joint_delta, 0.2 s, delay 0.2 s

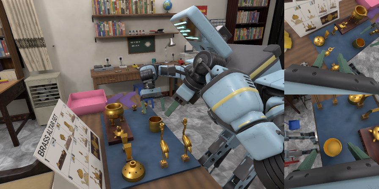R joints 116 64 -78 131 -75 67 -25, 401 -163 126, 1 52 -85, 100 -2 0, 100. L joints 111 42 -42 130 87 -99 -144, 447 134 266, 40 -40 -82, -71 -71 0, 40. Torso joints 328. Base. Camera 695 637 533, -26 -90 -34, -95 29 -5

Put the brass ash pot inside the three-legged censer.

R494498497501494496496500 B500500500
